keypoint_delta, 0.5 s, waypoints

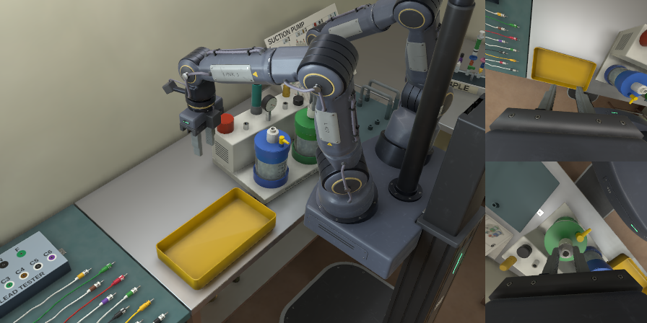R 219 892 1271, 0 100 0, 10 0 -99, 27. L -95 797 956, 1 100 0, 56 0 83, 39. Base. Camera 1121, 0 66 75, 100 0 0

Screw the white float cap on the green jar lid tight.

R498499500470501485533501518 L500500500500500500500500500 B500500500
